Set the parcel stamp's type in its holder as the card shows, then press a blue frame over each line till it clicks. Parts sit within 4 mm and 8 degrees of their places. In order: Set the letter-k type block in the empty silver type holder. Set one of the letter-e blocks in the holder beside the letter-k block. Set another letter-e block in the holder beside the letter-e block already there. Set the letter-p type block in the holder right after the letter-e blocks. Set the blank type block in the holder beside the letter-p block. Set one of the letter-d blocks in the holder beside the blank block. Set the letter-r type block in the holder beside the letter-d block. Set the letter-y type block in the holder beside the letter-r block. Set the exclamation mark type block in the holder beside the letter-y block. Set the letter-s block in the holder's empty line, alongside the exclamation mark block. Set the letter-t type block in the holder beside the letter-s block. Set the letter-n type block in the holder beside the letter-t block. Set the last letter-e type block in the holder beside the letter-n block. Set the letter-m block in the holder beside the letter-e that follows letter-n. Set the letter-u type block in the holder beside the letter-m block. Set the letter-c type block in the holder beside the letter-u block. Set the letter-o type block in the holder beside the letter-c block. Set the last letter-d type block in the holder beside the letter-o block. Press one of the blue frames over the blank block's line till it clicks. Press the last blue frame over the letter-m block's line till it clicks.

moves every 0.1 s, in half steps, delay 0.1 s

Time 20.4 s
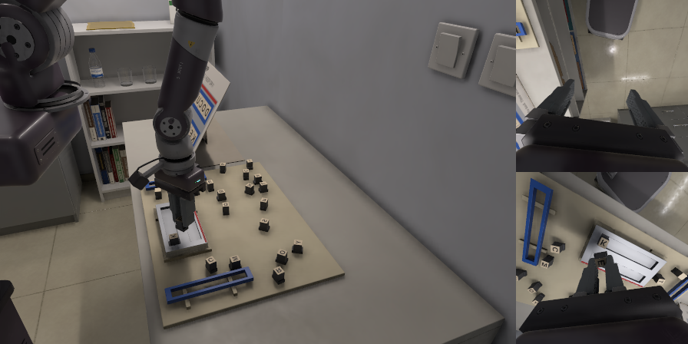C531 R463622402500600500406500535017e476496404 L363590467500600501400500491094e345473436

R468498510502400500500
R475502508500418500500
R479506505500440500500
R488514502500464500500
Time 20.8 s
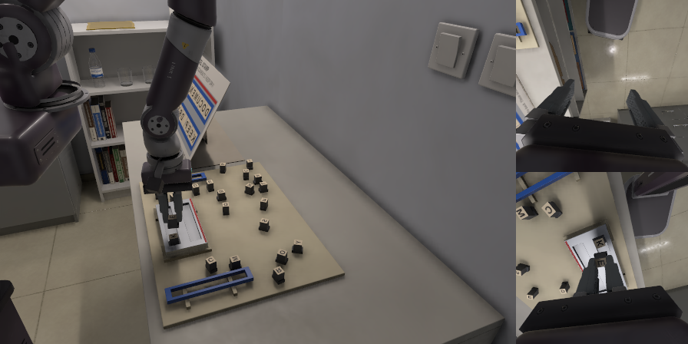C531 R457622404500600500404500473017e476498407 L363591467500600501400500491094e345473436

R494520501500484498500
R496518499
R498514498500498500500
hold
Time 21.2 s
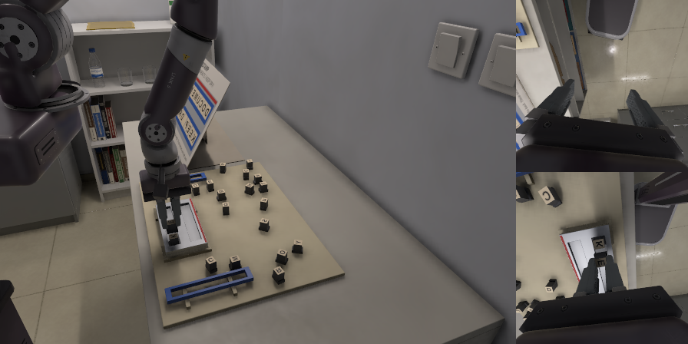C531 R457626405500600500406500466017e477502408 L363591467500600501400500491094e345473436

hold
R498498500
hold
hold
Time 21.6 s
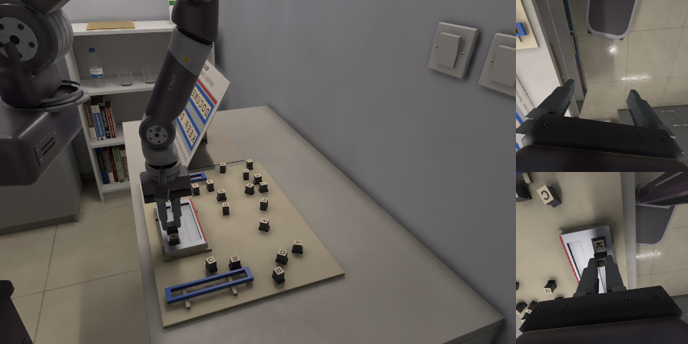C531 R457627405500600500406500465017e477503408 L363591467500600501400500491094e345473436

R499500496
R499500494
R501500492
R501502494
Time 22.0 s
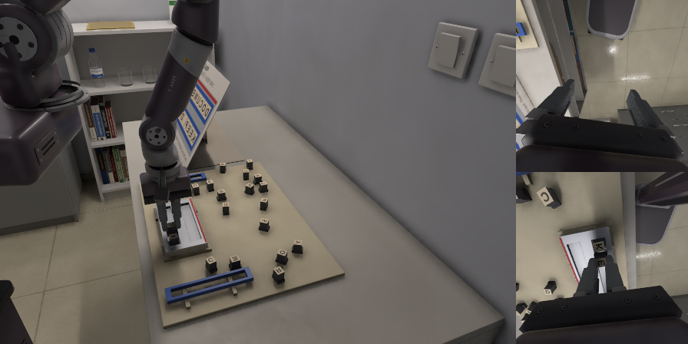C531 R457627404500600500406500465017e477504407 L363591467500600501400500491094e345473436

R499504496
R498508498
R498508500
R498508500
